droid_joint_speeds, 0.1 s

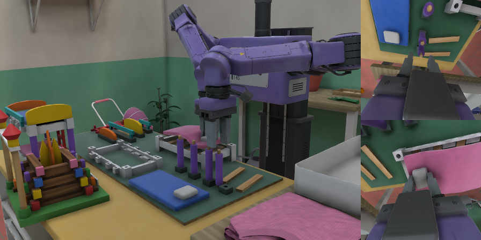R joints 127 -9 51 92 -28 -62 88, 412 86 101, 0 1 -100, 2 -100 -1, 35. L joints 104 53 76 95 -50 -104 -15, 536 261 151, 0 0 -100, -100 -1 0, 40. Torso joints 682. Base. Camera 1152 918 440, -58 -78 -25, -80 60 -3

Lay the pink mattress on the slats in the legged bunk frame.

[-0.05, -0.04, -0.06, 0.01, -0.06, 0.11, -0.02, 0.71, 0.01, 0.00, 0.00, 0.01, 0.00, 0.00, 0.01, 0.58, 0.000, 0.000, 0.000, 0.00]
